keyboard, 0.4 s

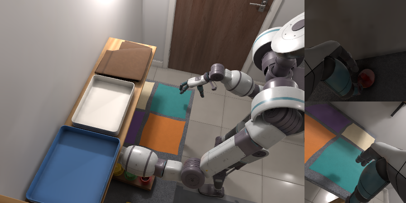R 321 1409 1071, 0 100 0, -97 0 23, 119, tips 21 -14 152, 30 130 154, 6 130 155. L -321 1482 568, -14 99 -4, 96 14 25, 33, tips 22 -31 153, 30 -85 154, 6 -85 155. Base. Camera 1522, 3 82 58, 100 -4 0

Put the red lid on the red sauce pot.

L> a5 f4 w22 thumb 0 2 0
